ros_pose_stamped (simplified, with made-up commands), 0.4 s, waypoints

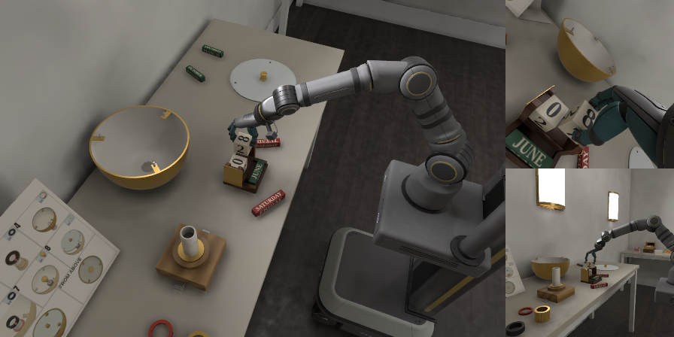R 624 83 911, 1 1 -100, 100 1 1, 41, tips 13 11 104, 18 65 105, 3 65 105. Base. Camera 379 801 1759, 17 -59 -79, -94 -34 5
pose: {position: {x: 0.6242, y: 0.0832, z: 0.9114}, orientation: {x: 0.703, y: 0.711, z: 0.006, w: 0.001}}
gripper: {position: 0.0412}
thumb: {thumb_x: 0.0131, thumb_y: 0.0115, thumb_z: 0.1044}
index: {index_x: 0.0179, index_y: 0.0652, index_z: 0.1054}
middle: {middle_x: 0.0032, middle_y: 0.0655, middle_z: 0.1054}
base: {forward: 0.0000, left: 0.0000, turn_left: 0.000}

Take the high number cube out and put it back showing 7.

pose: {position: {x: 0.6246, y: 0.0820, z: 0.9031}, orientation: {x: 0.700, y: 0.714, z: 0.001, w: 0.000}}
gripper: {position: 0.0266}
thumb: {thumb_x: 0.0139, thumb_y: 0.0262, thumb_z: 0.1024}
index: {index_x: 0.0177, index_y: 0.0565, index_z: 0.1043}
middle: {middle_x: 0.0032, middle_y: 0.0598, middle_z: 0.1043}
base: {forward: -0.0002, left: 0.0002, turn_left: 0.000}
